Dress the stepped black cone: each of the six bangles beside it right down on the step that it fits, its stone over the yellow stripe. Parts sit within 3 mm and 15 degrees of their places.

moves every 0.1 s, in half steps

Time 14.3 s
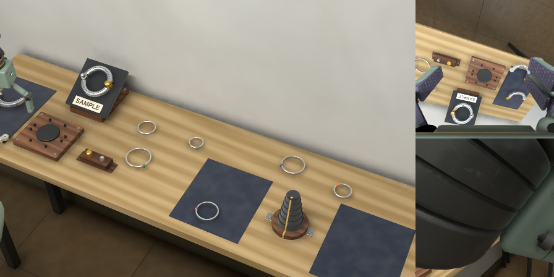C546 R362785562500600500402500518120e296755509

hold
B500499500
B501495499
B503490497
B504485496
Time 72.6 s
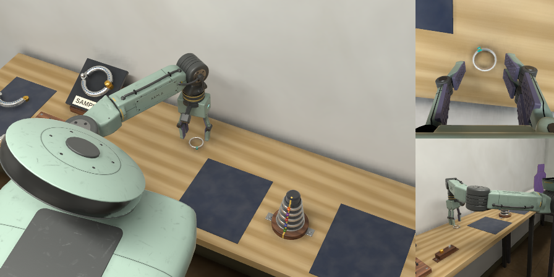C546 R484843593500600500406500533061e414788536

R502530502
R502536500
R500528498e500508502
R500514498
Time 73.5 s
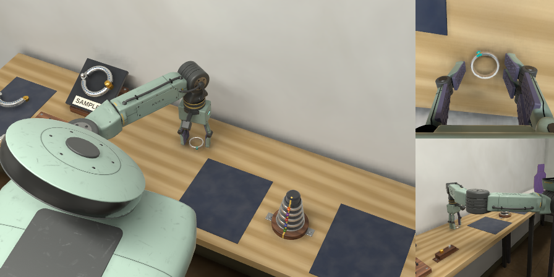C546 R484850593500600500406500533061e414792536

R500500500500500500460
R500500500500500500460
R500500500500500500460
R500500500500500500490
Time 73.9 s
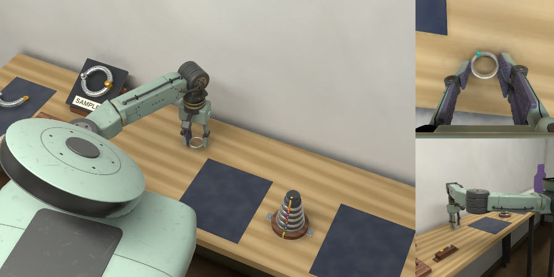C546 R484850593500600500406500533044e414792536

R500500500500500500490
R500500500500500500490
R500496500
R500480500500502500500
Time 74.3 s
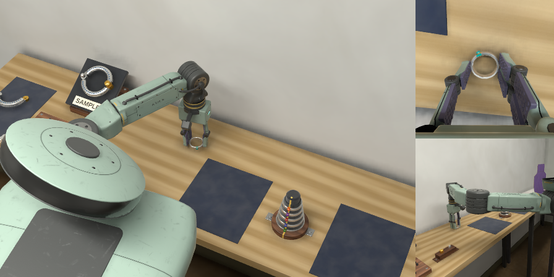C546 R484849593500600500406500533043e414791536

R504462496500506500500
R522450472500510500500
R544444446500514502500e512464499
R557448431500516502500e516466501
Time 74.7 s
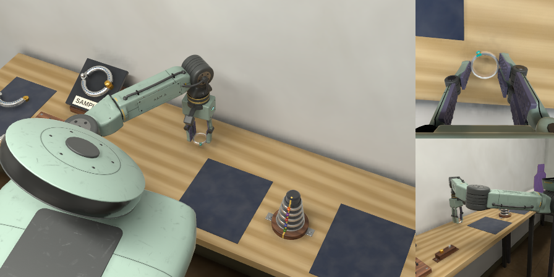C546 R488839588500600501408500540043e415786536

R562454425498516500500e520474502
R562462423498514500500e522476502
R562462423498514500500e526478504
R564462421498514498500e533478505
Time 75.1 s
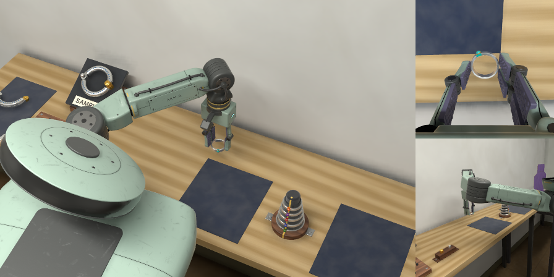C546 R502830571499600501414499550043e420780536

R564464422498514498500e537478505
R564466422498514500500
R564466422500514500500
R566466420500516500500
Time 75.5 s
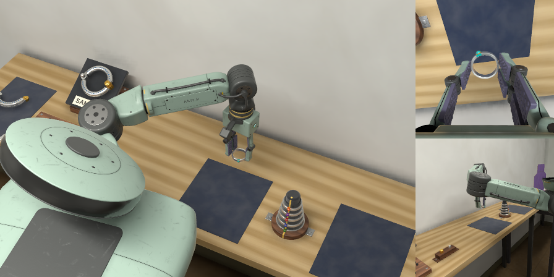C546 R516822553500600500420500560043e429776538

R564468422500514500500e554476502
R564470421498514500500e558474499
R564472419498516500500e562478497
R566476420500516498500e566482497
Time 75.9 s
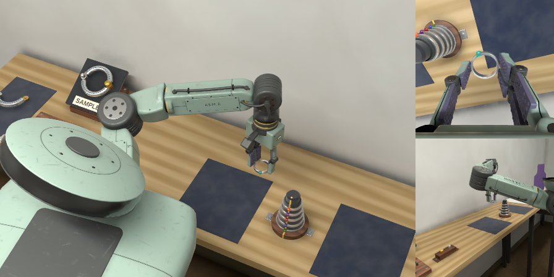C546 R530815536499600500427499568043e442770537

R566482420500514498500e570484494
R562494425500514500500e568488492
R553504435498514500500e560498493
R538506453498512498500
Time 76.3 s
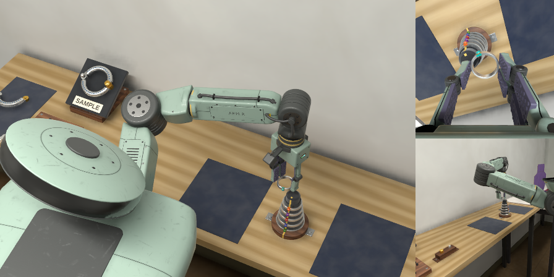C546 R544814519499600500435499576043e457768536

R522506472500508498500
R509504487500506500500
R504502496
hold
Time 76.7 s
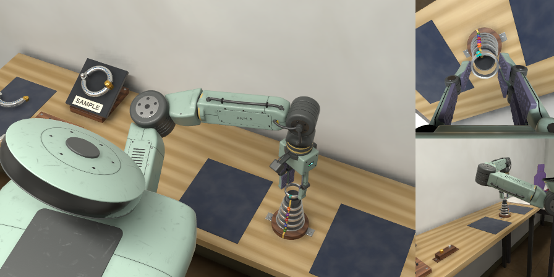C546 R547815515500600500439500579043e460768536

hold
R500512500500500498500
R500522500
R500526502502500498500
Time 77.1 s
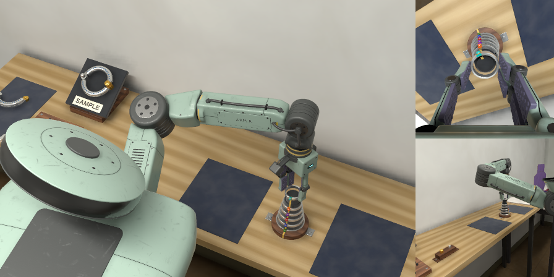C546 R547817515500600500439500579043e460770536

R500524502504500496500
R500520500
R500516500502500498500
hold
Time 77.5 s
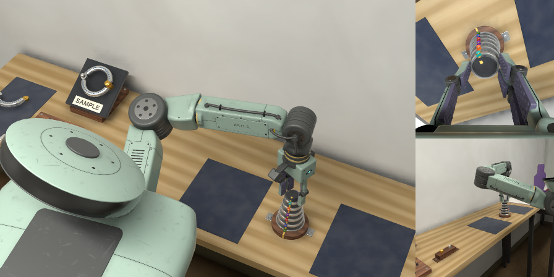C546 R547822516503600502439500579043e459772537

R500502500
hold
hold
R500502500500500498511
hold
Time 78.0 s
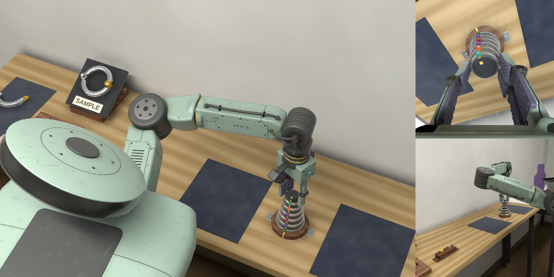C546 R547822516503600502439500579044e459772537

hold
hold
hold
hold
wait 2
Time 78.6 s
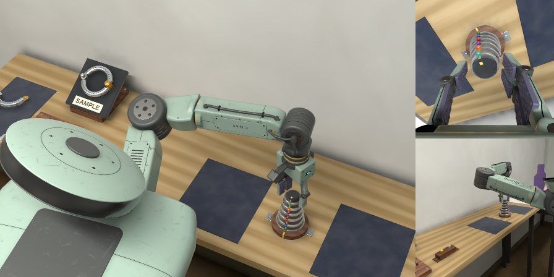C546 R547822516504600502439501579054e458772537

R500480500500500502540e502482494
R498458500500500502540
R484432501498500502540
R468420505498500502540
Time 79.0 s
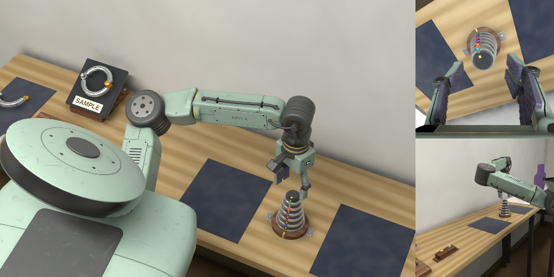C546 R545811516502600501439500579070e458768536

R449432508498500502540e461470491
R437450509498500504535e447476494
R446470506
R466484505498500502500
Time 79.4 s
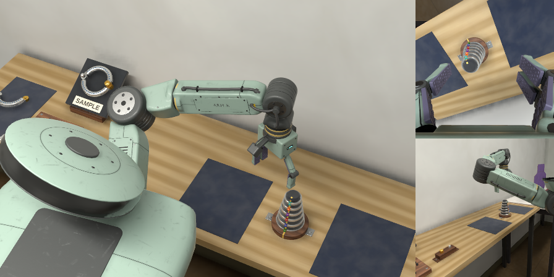C546 R534801517501600501439500579101e448763535

R484494503
hold
hold
hold
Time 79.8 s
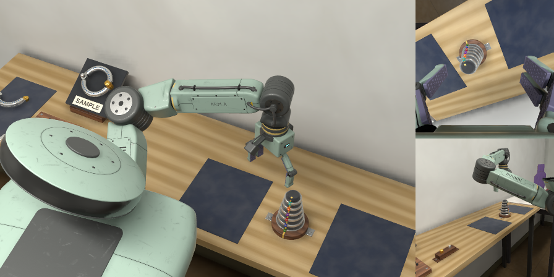C546 R532801518500600500439500579109e447763535

R500500500
hold
hold
hold
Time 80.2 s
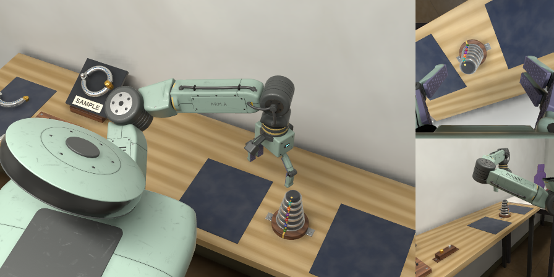C546 R532801518500600500439500579109e447763535

done
